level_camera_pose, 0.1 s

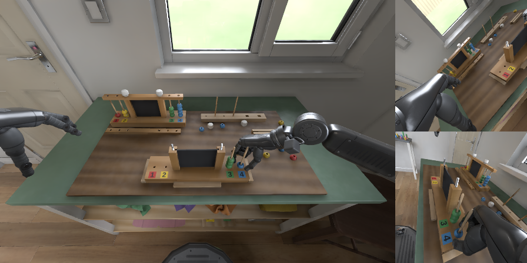R 150 429 257, -23 94 -27, -77 -1 64, 19, tips 15 23 125, 15 71 126, 6 43 70, -10 40 65, -22 40 57. L -333 265 196, 0 100 0, -26 0 -97, 96, tips 15 12 123, 21 -106 124, 4 -106 125, -13 -107 122, -28 -104 102. Base. Head 0 37. Camera 487, 0 72 69, 100 0 0
R537607314477594473423499564019t500500500i500500500m500500500r500500500l500500500 L417566299500600500474500403096t500500500i500500500m500500500r500500500l500500500 B500500500 E500500

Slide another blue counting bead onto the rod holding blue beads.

R538607314477594473423500564019m500500502l501500502
